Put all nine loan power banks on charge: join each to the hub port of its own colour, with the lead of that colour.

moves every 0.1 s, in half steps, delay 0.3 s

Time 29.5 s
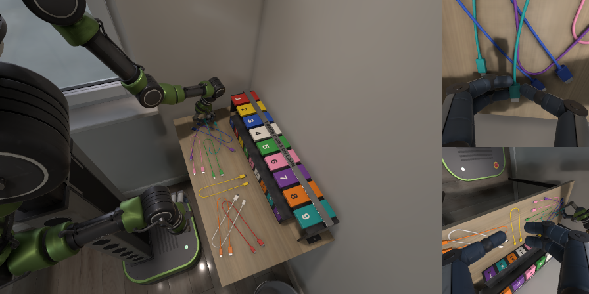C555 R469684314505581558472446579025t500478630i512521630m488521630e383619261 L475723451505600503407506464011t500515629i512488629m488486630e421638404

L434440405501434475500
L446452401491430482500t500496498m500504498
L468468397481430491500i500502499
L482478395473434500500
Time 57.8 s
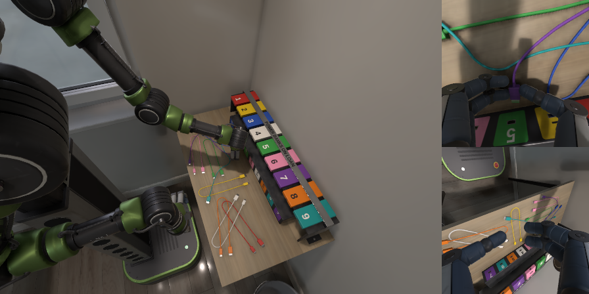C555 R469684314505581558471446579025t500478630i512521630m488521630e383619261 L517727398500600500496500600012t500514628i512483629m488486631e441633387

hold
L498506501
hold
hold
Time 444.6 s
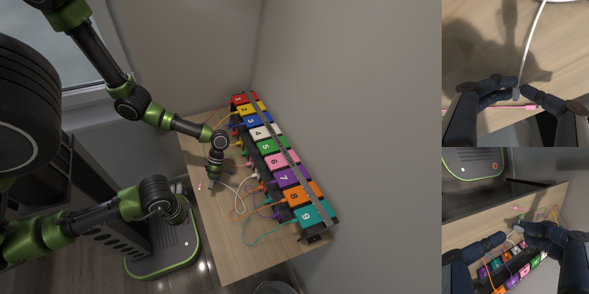C555 R468678319504581558471446579025t500478629i512520630m488521631e383613266 L495720359500600500467500405006t500515628i512495631m488489630e421633391

L512456513502570499500
L511460516501570498500
L509462518500564487500
L508464521499558475500
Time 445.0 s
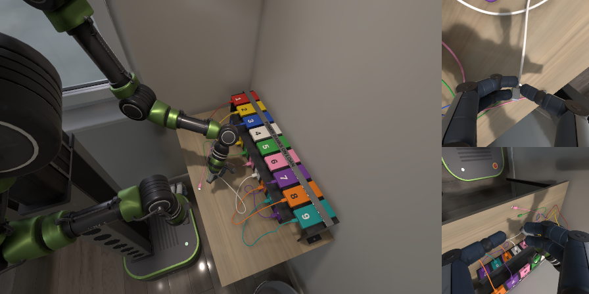C555 R468678319504581558471446579025t500478629i512520630m488521631e383613266 L498711361501600499434500425006t500515628i512496631m488489630e428631389

L507466523500556465500
L505468524503556460500
L508468527505558461500
L510470528509560466500
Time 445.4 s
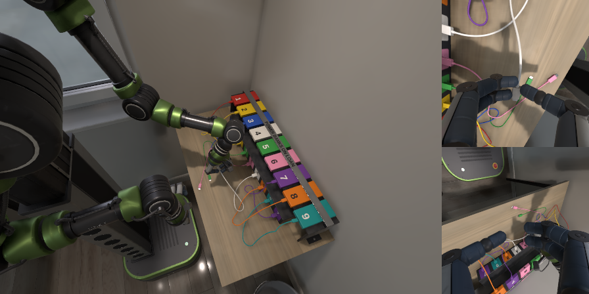C555 R469678319504581558471445579025t500478629i512520630m488521631e383613266 L500704364510599498411508455006t500515628i512496631m488489630e425632390

L513472530515562473500
L513476531518562478500
L516480535522564483500
L517482537524564489500
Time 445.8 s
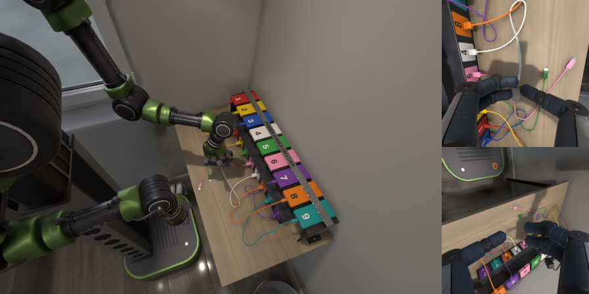C555 R468678319504581558471446579025t500478629i512520630m488521631e383613266 L502699369531595493405530490006t500515628i512496631m488489630e417634391

L520484538526564495500
L520486540526564503500
L523490543526564511500
L526494546526562517500
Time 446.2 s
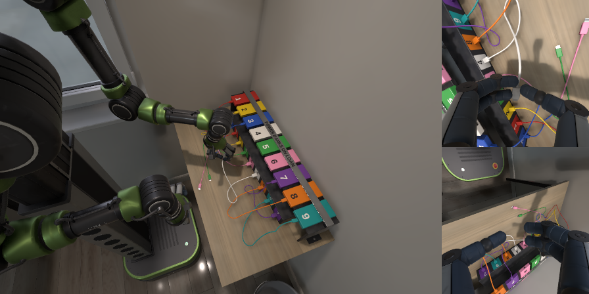C555 R468678319504581558471446579025t500478629i512520630m488521631e383613266 L505695375537592492413538530006t500515628i512496631m488489630e416634391

L531496547524560524500
L534498551524558531500
L539500553518554534500
L545502553514552533500
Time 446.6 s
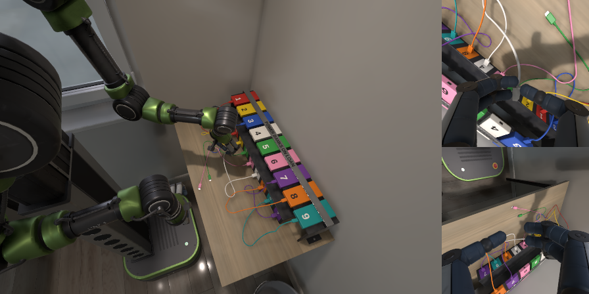C555 R468678319504581558471446579025t500478629i512520630m488521631e383613266 L510694383528596493430525567006t500515628i512496631m488489630e423632390

L550508556508540521500
L553512553504526505500
L547512547501514496500
L539510534500508494500
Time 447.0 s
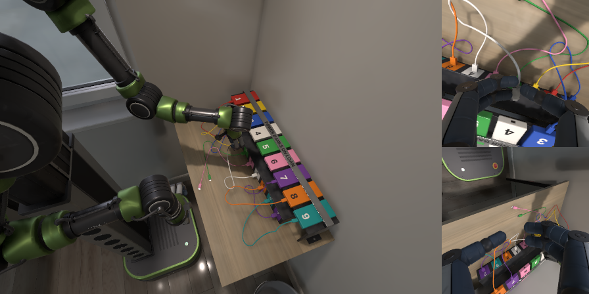C555 R468678319504581558471446579025t500478629i512520630m488521631e383613266 L517694392507600498453505588006t500515628i512496631m488489630e438628390

L523506520
hold
hold
hold
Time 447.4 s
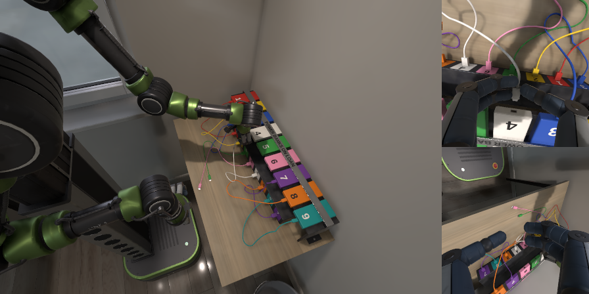C555 R469678319504581558471446579025t500478629i512520630m488521631e383613266 L525696400507600498461505592006t500515628i512496631m488489630e443625391

L498498501499500498500
hold
hold
hold
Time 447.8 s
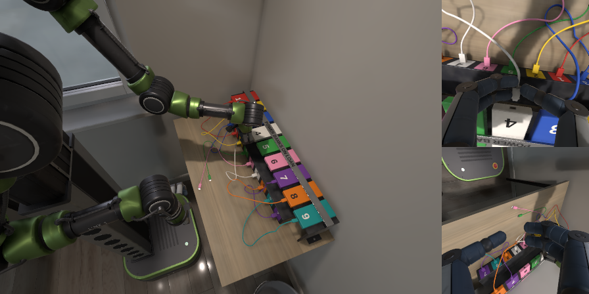C555 R469678319504581558471446579025t500478629i512520630m488521631e383613266 L526697400508600498462505592006t500515628i512496631m488489630e443625391

hold
L498498499
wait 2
L500496500499502498500
L502494501497506497500
L507494502
L507496502
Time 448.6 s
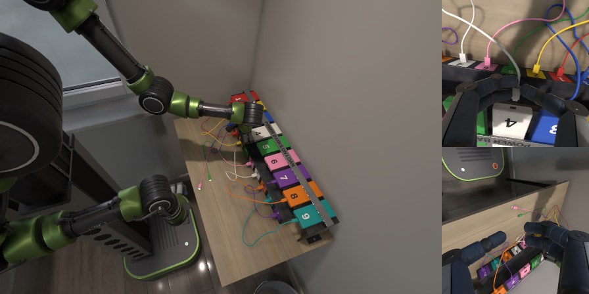C555 R469678319504581558471446579025t500478629i512520630m488521631e383613266 L526697400508600498462505592006t500515628i512496631m488489630e443625391

L507498502499500498500
L507500502
L507500504
L507500504
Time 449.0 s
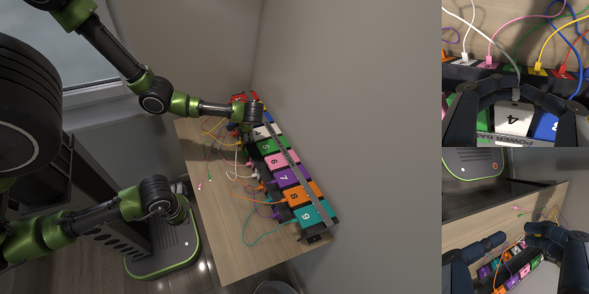C555 R468678319504581558471446579025t500478629i512520630m488521631e383613266 L527696400510599496464507593006t500515628i512496631m488489630e443625392

hold
L501500502
hold
hold
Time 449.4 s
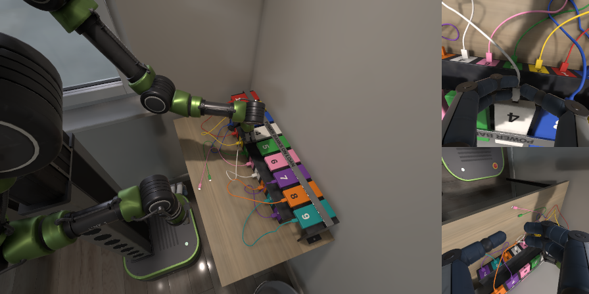C555 R469678319504581558471446579025t500478629i512520630m488521631e383613266 L529696401510599496464507593006t500515628i512496631m488489630e445624392

hold
L502498501
L505498503
L505498503
L505498503
L505498503
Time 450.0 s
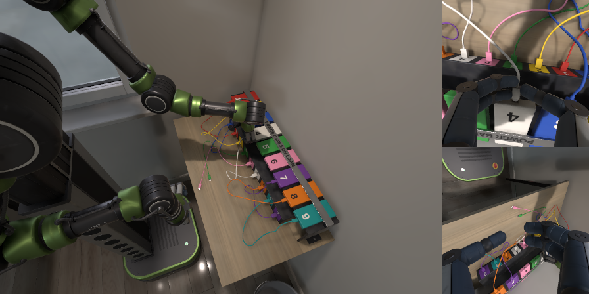C555 R468678319504581558471446579025t500478629i512520630m488521631e383613266 L530696401510599496464507593006t500515628i512496631m488489631e446624392

L507498504501500498500
L507498504503500491500
L509496503507502481500
L511496503510504470500
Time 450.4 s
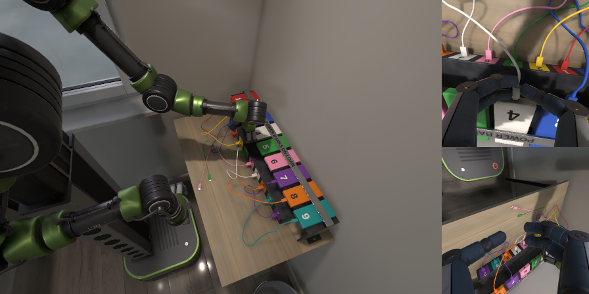C555 R468678319504581558471446579025t500478629i512520630m488521631e383613266 L531696401510599496464507593006t500515628i512496631m488489631e447623392

L513494502512508463500
L513494502511512466500
L514494504509512472500
L516496504505510482500m500502499
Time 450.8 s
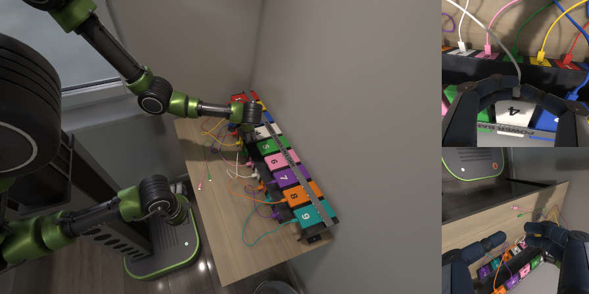C555 R468678319504581558471446579025t500478629i512520630m488521631e383613266 L532696402524597501467507594005t500515629i512496630m488490630e439627391

L516498506
L516496504501504496500
hold
hold
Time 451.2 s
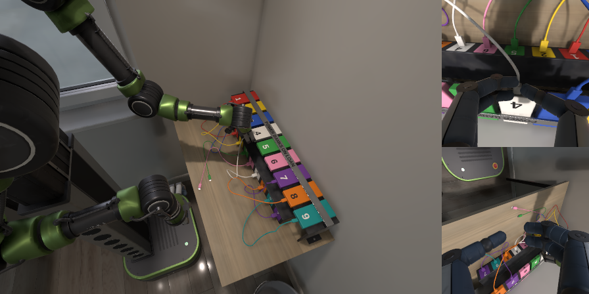C555 R468678319505581558471446579025t500478629i512520630m488521631e383613266 L533696402536593503473507596005t500516629i512496630m488492629e433629391

L507496502
L502496499
L498496499t500498499i500499500m500498500
L495496497t500499500i500493501m500496501
Lt500504500i500486500m500490501
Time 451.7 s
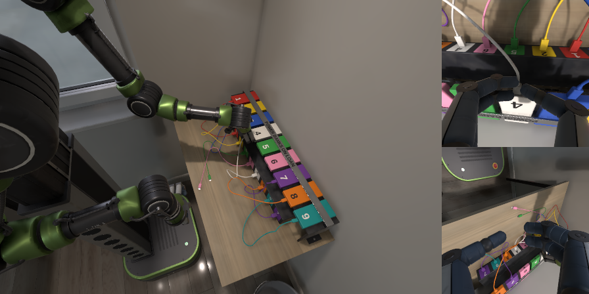C555 R468678319505581558471446579025t500478629i512520630m488521631e383613266 L533696402536593503474507596005t500516629i512496630m488491629e432630392

Lt500505500i500485500
Lt500505501i500486500m500493501
Lt500503500i500494500
Lt500501500i500499500
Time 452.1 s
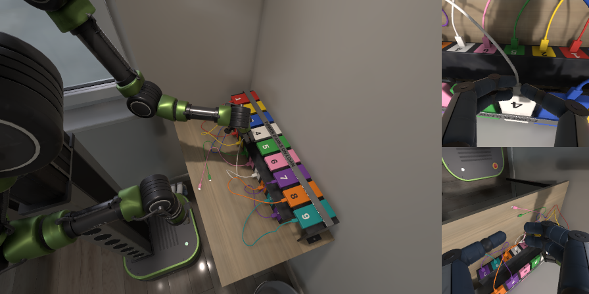C555 R469678319504581558471446579025t500478629i512520630m488521631e383613266 L533695402537593503474507596013t500517629i512488630m488486630e431630392

L498498501501500502500i500501500m500499500
L498488501500496513500t500499500
L498474499498494528500t500501500i500499500m500498500
L499458498496490543500
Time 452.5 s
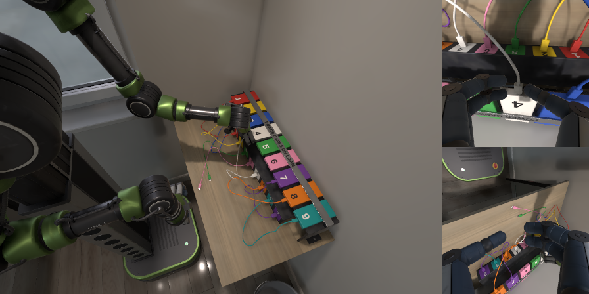C555 R468678319504581558471446579025t500478629i512520630m488521631e383613266 L532695402537593503474507596023t500521629i512480630m488481631e431630391

L497452497496488549500t500501500
L499462496499490538500
hold
hold
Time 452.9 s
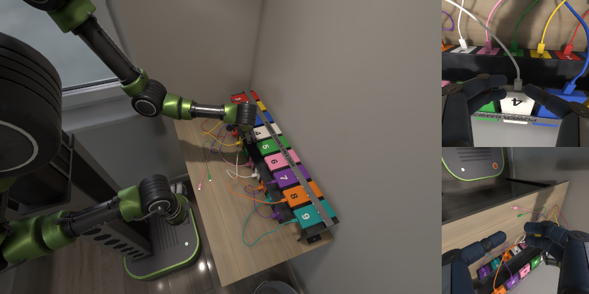C555 R468678319504581558471446579025t500478629i512520630m488521631e383613266 L532691402520598503469504595025t500522629i512480630m488480631e443625391

hold
hold
R497506511496514501500 L462494499493500496500
R500516521492528502500 L426492497487498491500
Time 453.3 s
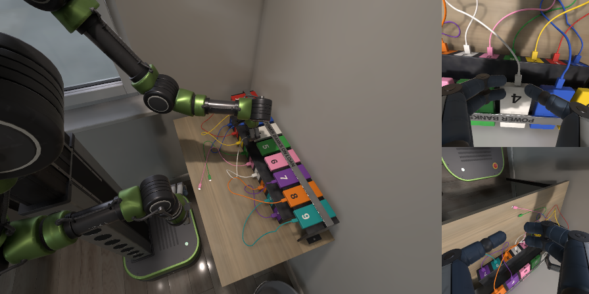C555 R469678319504581558471446579025t500478629i512520630m488521631e382613266 L532687401507600503466500594025t500522629i512479630m488479631e448623390

R503522530488542501500 L388488494482498489500
R504524534484548503500 L370484490481498487500
R503526539483556505500 L362484491479498485500
R507530546481562508500 L360486493479498485500
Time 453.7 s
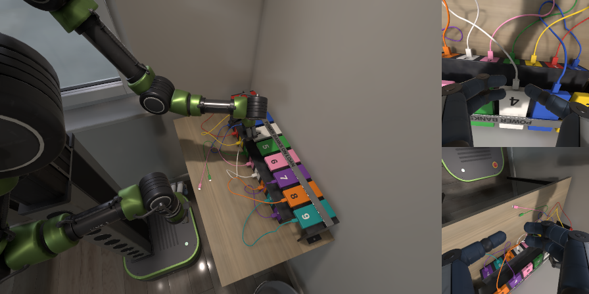C555 R469680321509583555480447583025t500478629i512520630m488521631e391614255 L524687401510600498465505594025t500522629i512479630m488479631e435629392

R506534550482568509500 L363486495479498485500
R508534554483570511500 L363486495479498485500
R510536553491572513500 L362486493477498486500
R509536552500572513500 L362486491477498486500
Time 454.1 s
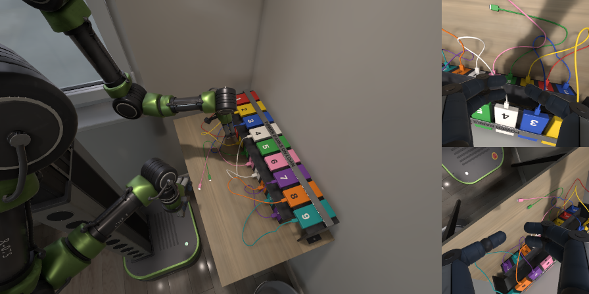C555 R470685327523589540512456589025t500478629i512520630m488521631e413623251 L501684399519597486466520592025t500522629i512479630m488479631e407635394

R508536550506574513500 L363484488479498485500
R508534548505572515500 L363486488479498485500
R510534547502572520500 L363486488479498485500
R512534547499570523500 L367488487479498485500
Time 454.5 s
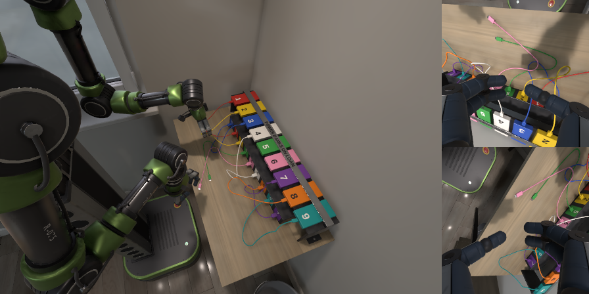C555 R472692337530592524552463577025t500478629i512520630m488521631e423630263 L477681397528592474467535588025t500522629i512479630m488479631e378632394

R514536546496568528500 L376490482481496487500
R513538544493568531500 L394494479484498488500
R515540544491566534500 L430496483489498491500
R514542542491564534500
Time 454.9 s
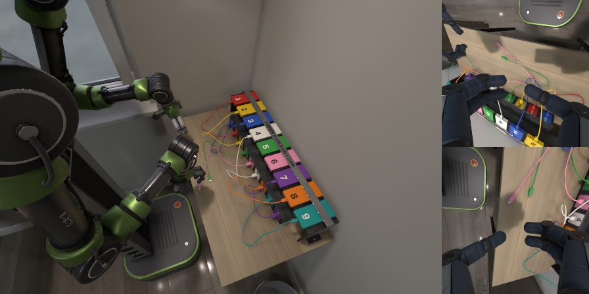C555 R474698345527596512584471546025t500478629i512520630m488521631e429634276 L453679395536585463470548582025t500522629i512479630m488479631e350620385

R513548536498566530500 L493500496
R511552530503564524500
R506556519505548515500
R503554510504526507500
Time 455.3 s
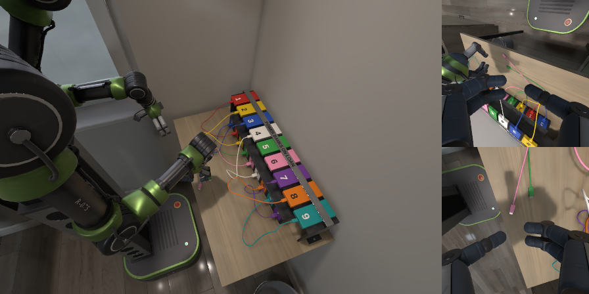C555 R476706352509600499599491510025t500478629i512520630m488521631e437635288 L442678392541581458471555579025t500522629i512479630m488479631e342612377

R499538504
R500520500502502499500
hold
hold
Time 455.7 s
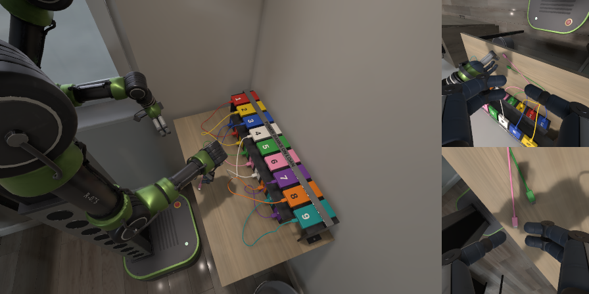C555 R477716356500600499599500483025t500478629i512520630m488521631e439635292 L442678392541581458471555578025t500522629i512479630m488479631e342612377

hold
hold
hold
hold
L501500498
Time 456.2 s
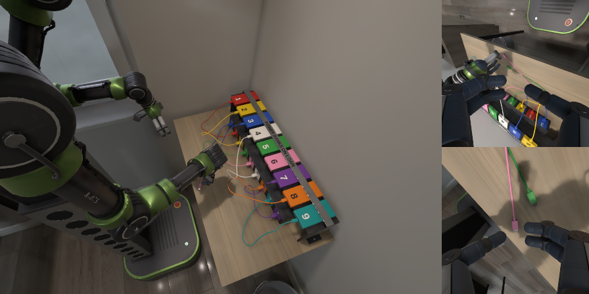C555 R477717356500600500598500483025t500478629i512520630m488521631e439635292 L442678392541581458471555578025t500522629i512479630m488479631e342612377

hold
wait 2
R498514501
R500528500500498500500
R500538500
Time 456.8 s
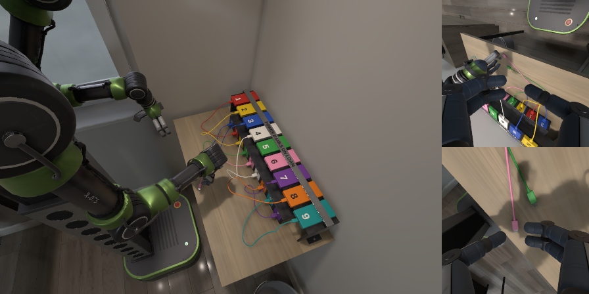C555 R477717356500600500598500483025t500478629i512520630m488521631e439635292 L442678392541581458471555579025t500522629i512479630m488479631e342613378

R500540500500498500500
R500538500
R500536500
R499532498
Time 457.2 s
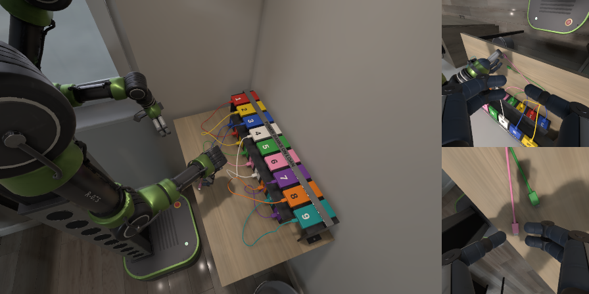C555 R477722356500600500599500483025t500478629i512520630m488521631e441635293 L442678392541581458471555579025t500522629i512479630m488479631e342613378

R499526498
R499516498
Rt500503501i500496500m500495500
Ri500495500
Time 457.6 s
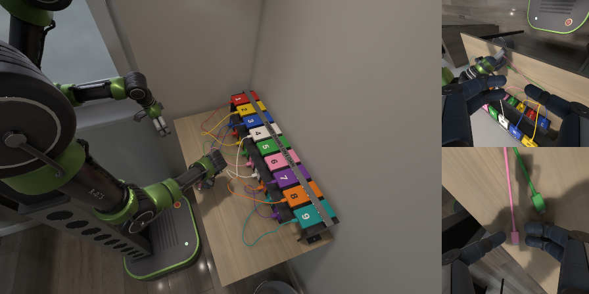C555 R477728356500600500599500484025t500478629i512520630m488521631e443635295 L442678392541581458471555579025t500522629i512479630m488479631e342613378

hold
Rt500503501i500495500m500495500
Rt500503501i500495500m500495500
Rm500495500
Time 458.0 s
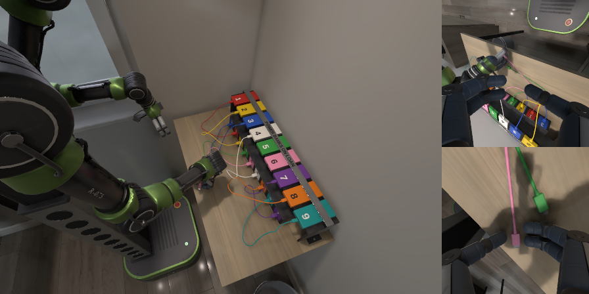C555 R476729356500600500599500484019t500481628i512517630m488517630e443635296 L442678392541581458471555579025t500522629i512479630m488479631e342613377

Rt500503502i500496501m500495501
Ri500496501m500496501
Rt500503502i500496501m500496501
Rt500498501i500495500m500501500
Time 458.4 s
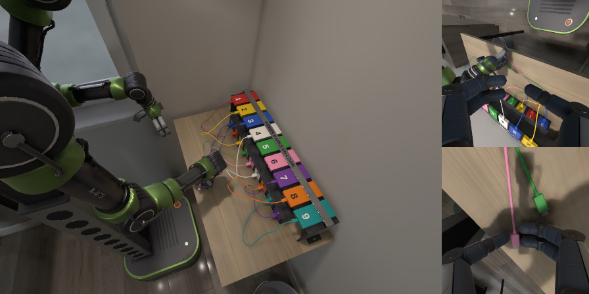C555 R477729356500600500599500484012t500484628i512512630m488512630e443635296 L442678392541581458471555579025t500522629i512479630m488479631e342613378

Ri500495500
Rt500497501i500495500
Ri500495500
Ri500495500
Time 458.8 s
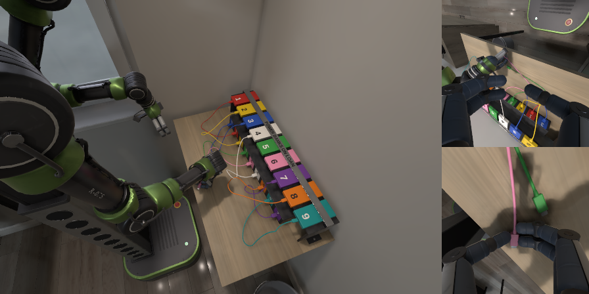C555 R477729356500600500599500484007t500485628i512508631m488510631e443635296 L442678392541581458471555579025t500522629i512479630m488479631e342613378

Rt500498502i500495500
Ri500499500m500499500
Rt500501500i500499499m500498499
Rt500503500i500498499m500497499
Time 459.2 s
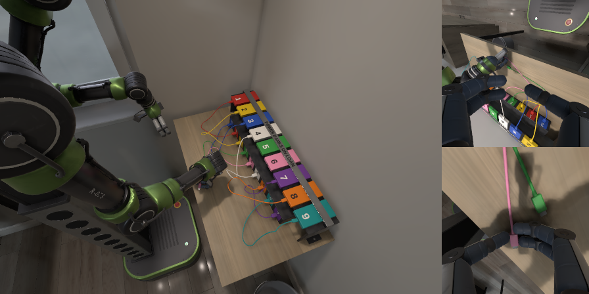C555 R477729356500600500599500484007t500484628i512504630m488511630e443635296 L442678392541581458471555579025t500522629i512479630m488479631e342613378

Ri500498499
Rt500502500
hold
hold
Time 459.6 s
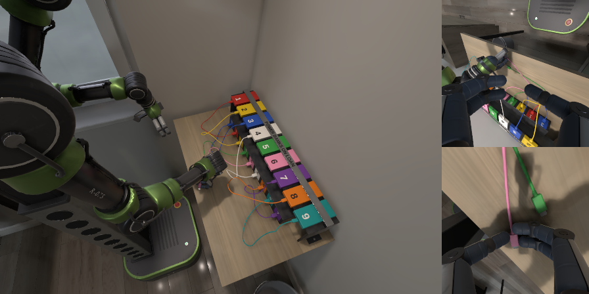C555 R477729356500600500599500484006t500484627i512504630m488511630e443635296 L442678392541581458471555579025t500522629i512479630m488479631e342613378

R499500498
R499494498
R499488498
R499482498
R498476499i500497498
R498470499500498500500
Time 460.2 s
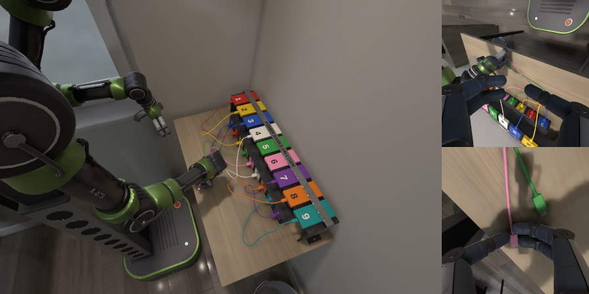C555 R477728356500600500599500484006t500484628i512504631m488510630e443635295 L442678392541581458471555578025t500522629i512479630m488479631e342613377

R504460505500492500500
R509448510500482500500
R515438514500464500500
R519430515503446497500
